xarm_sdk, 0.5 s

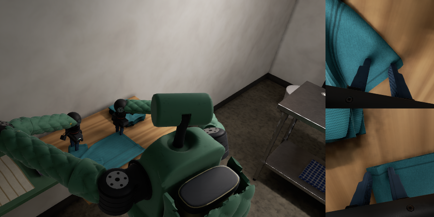R 764 -200 835, 0 0 -100, -99 -17 0, 29. L 774 101 836, 0 0 -100, 98 18 0, 33. Camera -486 617 2153, 59 -55 -59, -60 -79 13
right.set_servo_cartesian([764.4, -200.2, 835.4, 180.0, 0.3, -80.1])
right.set_gripper_position(225)
left.set_servo_cartesian([774.3, 101.4, 836.1, -180.0, 0.0, 100.1])
left.set_gripper_position(256)

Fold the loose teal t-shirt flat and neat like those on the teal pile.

right.set_servo_cartesian([764.6, -200.8, 835.0, 179.9, 0.3, -80.1])
right.set_gripper_position(248)
left.set_servo_cartesian([774.2, 101.3, 835.0, -179.9, -0.1, 100.1])
left.set_gripper_position(233)
